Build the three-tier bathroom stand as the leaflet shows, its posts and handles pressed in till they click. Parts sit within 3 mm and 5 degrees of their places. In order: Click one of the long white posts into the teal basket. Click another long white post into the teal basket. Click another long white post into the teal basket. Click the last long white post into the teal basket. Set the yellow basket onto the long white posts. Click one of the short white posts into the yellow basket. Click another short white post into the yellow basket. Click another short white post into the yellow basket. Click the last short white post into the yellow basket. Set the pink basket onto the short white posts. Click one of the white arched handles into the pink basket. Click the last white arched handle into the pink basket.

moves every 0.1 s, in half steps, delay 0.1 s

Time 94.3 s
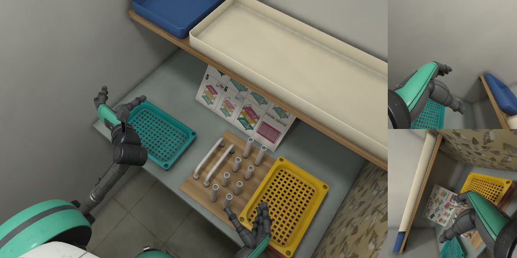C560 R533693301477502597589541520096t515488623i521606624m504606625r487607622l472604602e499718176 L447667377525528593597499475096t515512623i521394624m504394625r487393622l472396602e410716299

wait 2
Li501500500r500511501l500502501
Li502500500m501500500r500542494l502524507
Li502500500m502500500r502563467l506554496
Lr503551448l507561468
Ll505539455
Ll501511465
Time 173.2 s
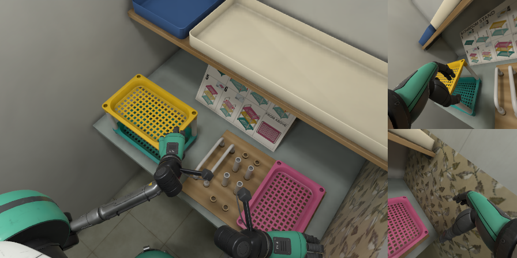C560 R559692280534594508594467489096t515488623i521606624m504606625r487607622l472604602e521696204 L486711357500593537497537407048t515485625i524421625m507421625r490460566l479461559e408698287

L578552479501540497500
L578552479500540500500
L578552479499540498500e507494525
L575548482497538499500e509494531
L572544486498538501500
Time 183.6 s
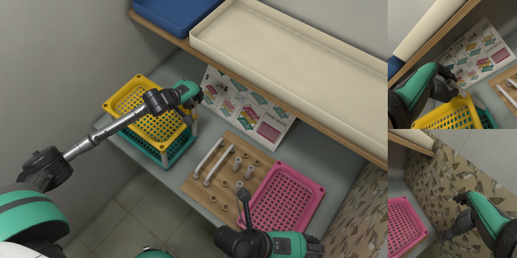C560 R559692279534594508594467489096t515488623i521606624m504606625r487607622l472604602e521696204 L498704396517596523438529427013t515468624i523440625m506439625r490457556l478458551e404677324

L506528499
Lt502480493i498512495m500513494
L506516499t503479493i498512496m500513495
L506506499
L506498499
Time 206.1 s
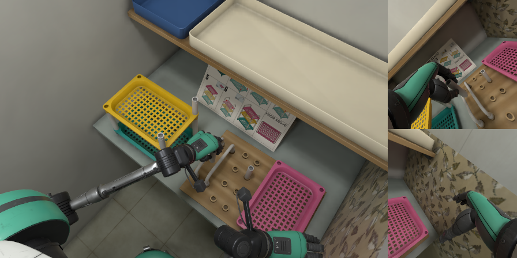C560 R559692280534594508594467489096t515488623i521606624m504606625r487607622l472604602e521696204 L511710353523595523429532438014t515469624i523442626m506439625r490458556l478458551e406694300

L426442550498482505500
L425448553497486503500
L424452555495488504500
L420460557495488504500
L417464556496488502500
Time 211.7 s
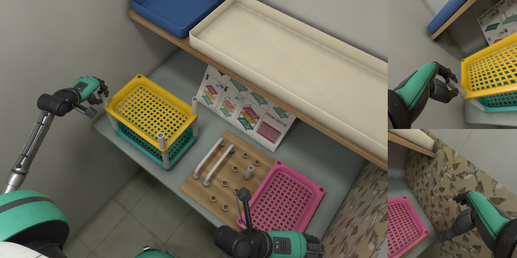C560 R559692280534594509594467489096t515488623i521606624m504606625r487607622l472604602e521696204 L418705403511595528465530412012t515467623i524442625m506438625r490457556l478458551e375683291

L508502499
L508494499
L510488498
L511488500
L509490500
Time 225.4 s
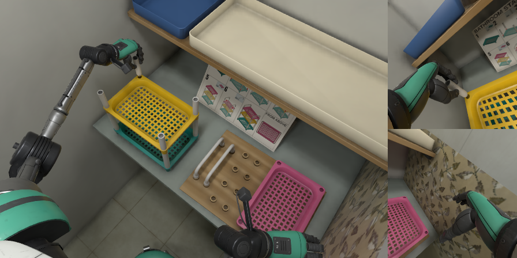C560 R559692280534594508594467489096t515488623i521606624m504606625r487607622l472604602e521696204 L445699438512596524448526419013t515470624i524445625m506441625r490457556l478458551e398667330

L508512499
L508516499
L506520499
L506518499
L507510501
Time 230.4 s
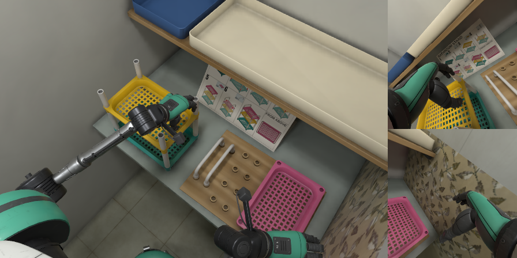C560 R559692280534594508594467489096t515488623i521606624m504606625r487607622l472604602e521696204 L491698375512597522440525424066t515494624i524413625m506413625r490460566l478461560e398685312

L568544416503510501500
L568548416502510499500
L566550417504512498500
L564554417504514498500
L563556420504516498500
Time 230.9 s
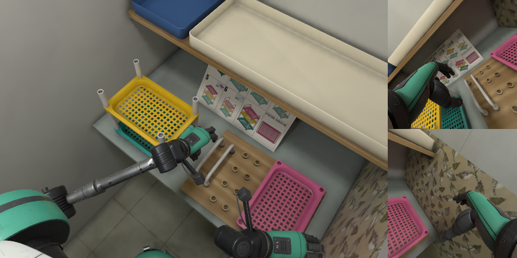C560 R559692280534594508594467489096t515488623i521606624m504606625r487607622l472604602e521696204 L506709355515596523435527429066t515494624i524413625m506413625r490460566l478461560e405692303

L561560421501516497500
L560562423501518497500
L560564423501522497500
L559564424500524496500
L557566425500524496500
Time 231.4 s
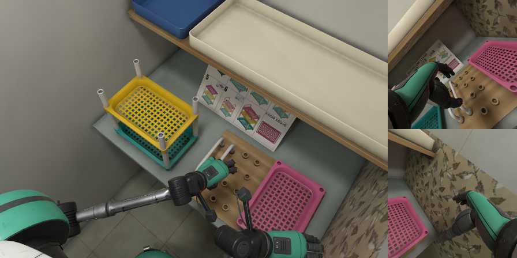C560 R559692280534594508594467489096t515488623i521606624m504606625r487607622l472604602e521696204 L520724335520595522425530441066t515494624i524413625m506413625r490460566l478461560e410696294

L558568427500526496500e518504490
L556570429499528494500
L554570433498530495500
L549572437498528495500
L543568448498524496500
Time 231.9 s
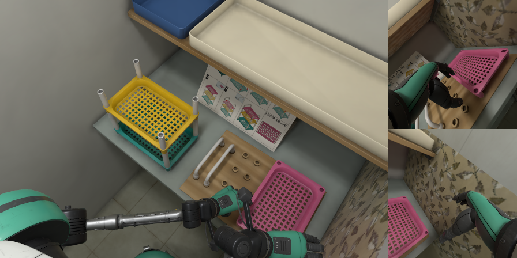C560 R559692280534594508594467489096t515488623i521606624m504606625r487607622l472604602e521696204 L535743314530594515414534463066t515494624i524413625m506413625r490460566l478461560e415697291

L528558468497516499500
L514544487497508499500
L507526497
L506510499
hold
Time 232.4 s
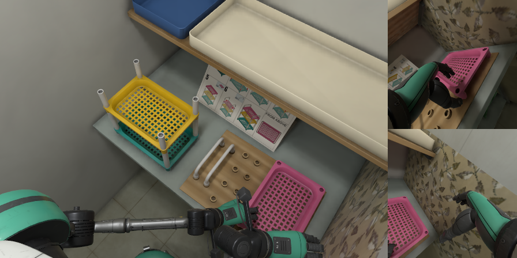C560 R559692280534594508594467489096t515488623i521606624m504606625r487607622l472604602e521696204 L539754308533594511411535471066t515494624i524413625m506413625r490460566l478461560e420698290

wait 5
L504502500
L503504501
hold
L504504500
hold
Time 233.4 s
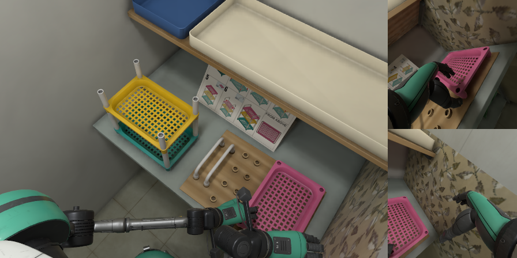C560 R559692280534594508594467489096t515488623i521606624m504606625r487607622l472604602e521696204 L539754309533594511411535471066t515494624i524413625m506413625r490460566l478461560e420698290

hold
L505518498t500497500i500503500m500503500
L507534497t500495500i500505500m500505500
L505540498t500495500m500505500
L505534498t500495500i500505500m500505500
L504522498t500496500i500505500m500505500
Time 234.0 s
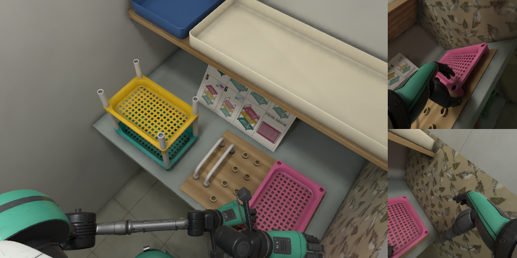C560 R559692280534594508594467489096t515488623i521606624m504606625r487607622l472604602e521696204 L539759308533594510411535471059t515491624i524416625m506416625r490460566l478461560e422698289

Lt500496500i500505500m500505500
L506504499t500496500i500505500m500505500
Lt500496500i500505500m500501500
Lt500496500i500505500
Lt500496500i500505500
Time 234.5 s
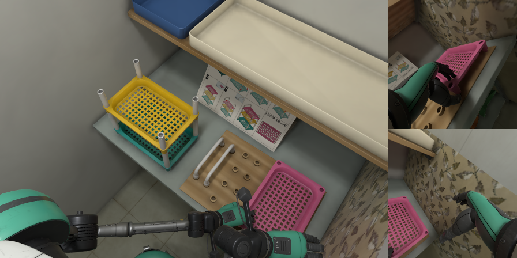C560 R559692280534594508594467489096t515488623i521606624m504606625r487607622l472604602e521696204 L539762308533594511411535471045t515484624i524424625m506423626r490460566l478461560e423698287

Lt500496500i500505500
Lt500496500i500505500
Lt500496500i500501500
Lt500496500
Lt500495499i499505499m500504499
Lt501483495i498512497m500510497r500500498l501500498
L504502500t502472491i498517496m500515496r500500497
L504500500t502477493i498514496m500511497l501499497
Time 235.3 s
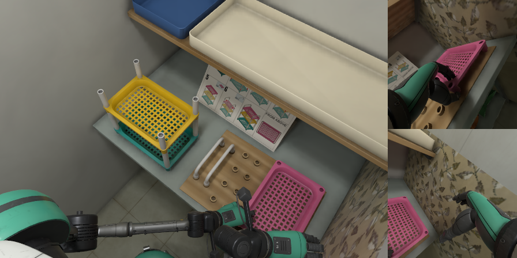C560 R559692280534594508594467489096t515488623i521606624m504606625r487607622l472604602e521696204 L539762308533594511411535471037t515478624i524430626m506423625r490460566l478461560e423698287

L504492500501500497500t501479495i499513497r500500497l501500497
L504482498502500495500t502475493i499514496m499511497r500500497
L504474498t501478494i499513497m499510498r500500497l500500498
L507470501t502478494r500500497l500500498
L507470501502500499500m499510497l500500498
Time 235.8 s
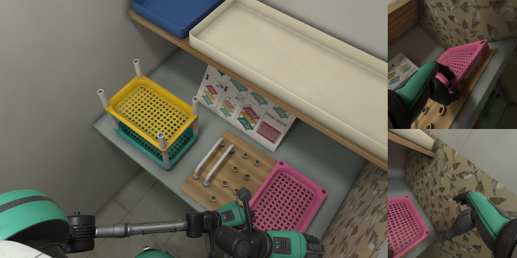C560 R559692280534594508594467489096t515488623i521606624m504606625r487607622l472604602e521696204 L539759308535593511412537471034t515477624i524431625m507425625r490460561l479461555e421698287

L506472499t503475493i498514496m499512496r500499497l500499498
L505484498t503472491i498516495m499514495l500499498
Lt504469489i498517494m499515495
L504500500r499499499l500499499
Li498517495l500499499
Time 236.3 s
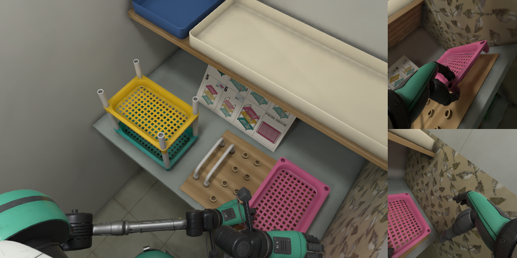C560 R559692280534594508594467489096t515488623i521606624m504606625r487607622l472604602e521696204 L539754308535593512412537471033t515476624i524432625m507425625r490459557l479460552e419698288

Lr499499499
L506502499
hold
hold
hold
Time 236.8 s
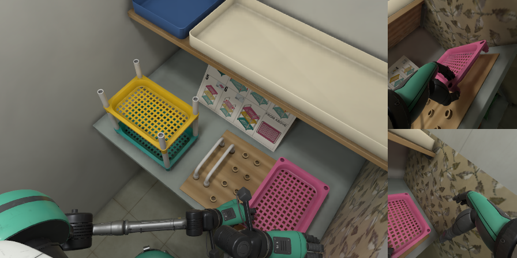C560 R559692280534594508594467489096t515488623i521606624m504606625r487607622l472604602e521696204 L539753308535593512412537471033t515476624i524431626m507425625r490458556l478459551e419698289

L504486505501498497500
L501468513501494497500
L496448521501490497500e484498507
L493436529501486497500
L493420538500482496500
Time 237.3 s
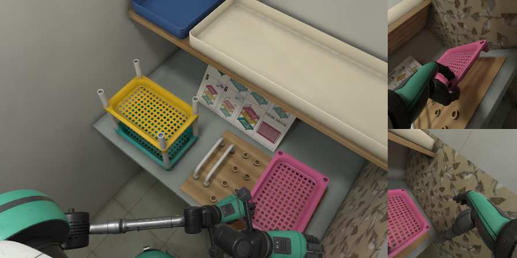C560 R559692280534594508594467489096t515488623i521606624m504606625r487607622l472604602e521696204 L538746311536592514414539467033t515476624i524431626m507425625r490458556l478459551e417698289

L487410545500480496500
L484402548501478497500
L482402549501478497500
L480404550501478497500
L476404550502478499500e499498513
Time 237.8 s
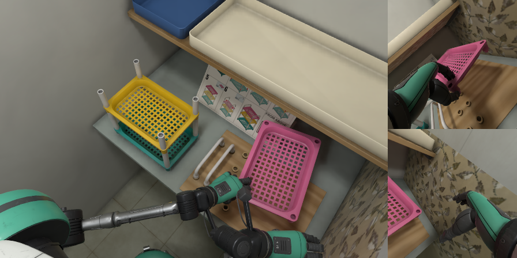C560 R559692280534594508594467489096t515488623i521606624m504606625r487607622l472604602e521696204 L532721323536591520423541451033t515476624i524431626m507425625r490458556l478459551e413698290

L471406550503478501500e504496518
L466408548501478502500
L459412546500480504500
L449416544498482505500
L435428541497482508500
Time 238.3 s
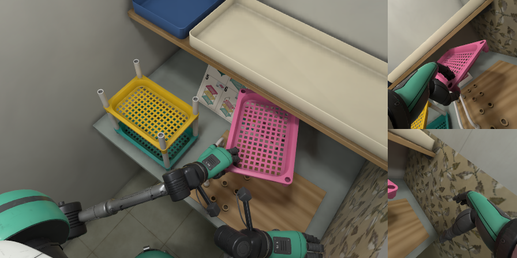C560 R559692280534594508594467489096t515488623i521606624m504606625r487607622l472604602e521696204 L521698336531592526433540438033t515476624i524431626m507425625r490458556l478459551e414697294

L425442537496480511500
L416458532495474513500
L413470531495468513500
L421482530495464509500
L436488528498462505500
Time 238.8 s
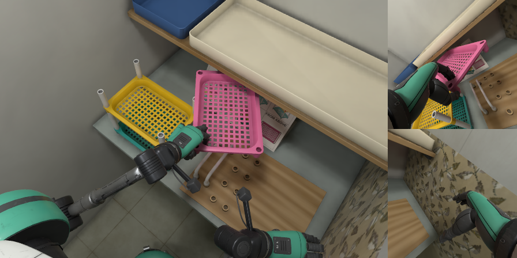C560 R559692280534594508594467489096t515488623i521606624m504606625r487607622l472604602e521696204 L498685345517595527446532422033t515476624i524431626m507425625r490458556l478459551e410695297

L450494526499460503500
L461494526501460502500e508502499
L467494525503460501500e512500503
L471494528504460500500
L474494526504460500500
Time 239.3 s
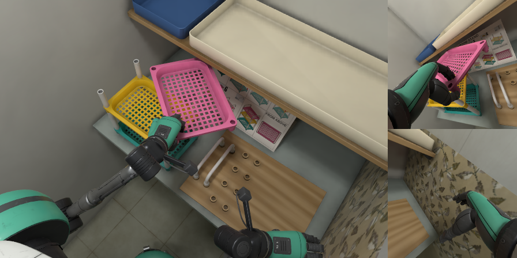C560 R559692280534594508594467489096t515488623i521606624m504606625r487607622l472604602e521696204 L484683352507595530476531408033t515476624i524431626m507425625r490458556l478459551e410696295

L478496525504460500500
L480498524504460500500
L481498526507460501500e530502498
L483498525507462501500e531502497
L486500523507464501500e529500501
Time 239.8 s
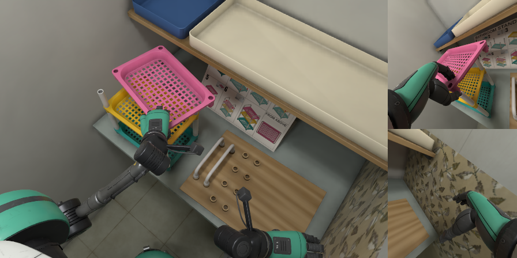C560 R559692280534594508594467489096t515488623i521606624m504606625r487607622l472604602e521696204 L475682359497594534510535407033t515476624i524431626m507425625r490458556l478459551e415696295

L491506519505468502500e519498503
L494512516505474502500
L500520509503486501500
L503526503
L508518499
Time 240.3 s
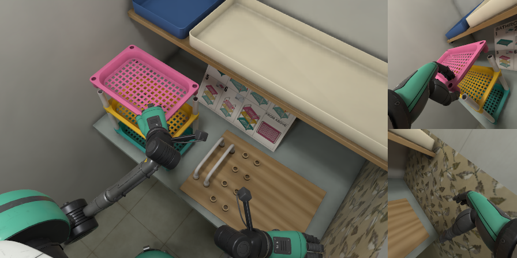C560 R559692280534594508594467489096t515488623i521606624m504606625r487607622l472604602e521696204 L471685363490593535529537412033t515476624i524431626m507425625r490458556l478459551e420696295

L508508499503500503500
hold
hold
hold
hold
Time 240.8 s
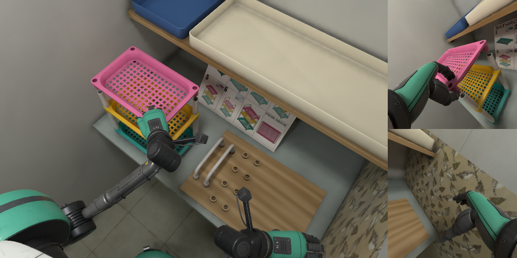C560 R559692280534594508594467489096t515488623i521606624m504606625r487607622l472604602e521696204 L471687363489593536529538412033t515476624i524431626m507425625r490458556l478459551e419697293

hold
hold
hold
L508496499
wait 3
L509508500501500502500
L511518500499500503500
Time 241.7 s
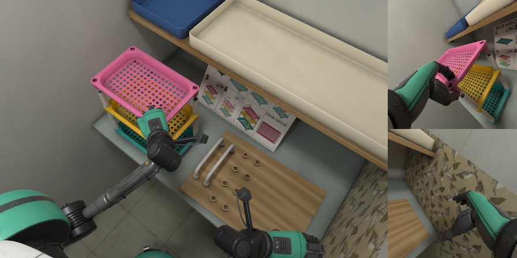C560 R559692280534594508594467489096t515488623i521606624m504606625r487607622l472604602e521696204 L471687363489593536529538412033t515476624i524431626m507425625r490458556l478459551e419697294

L510520498
L510516498
L508516499
L506514499
L506512499500500500500
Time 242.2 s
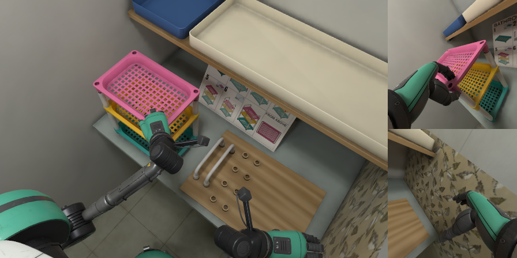C560 R559692280534594508594467489096t515488623i521606624m504606625r487607622l472604602e521696204 L472691363489593535529537412033t515476624i524431626m507425625r490458556l478459551e418697292

L506510499
L506506499
hold
hold
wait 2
L508500499498500501500t501485496i500509498m499508498
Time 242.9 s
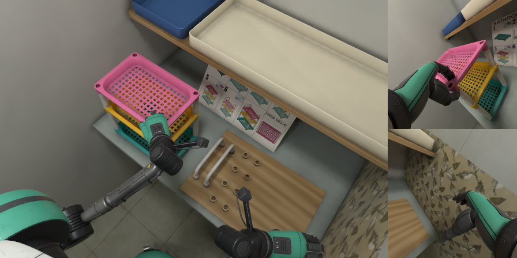C560 R559692280534594508594467489096t515488623i521606624m504606625r487607622l472604602e521696204 L472694363489593535529536412033t515476624i524431626m507425625r490458556l478459551e417698291

Lt499500500i500501500m500501500
Lt500501500i500499500m500499500
L506500499501500502500t500501500i500498500m500498500
Lt500501500i500498500m500498500
Lt500502500i500498500m500498500
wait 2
L506490499t500502500i500498500m500502500r500501502l500501501
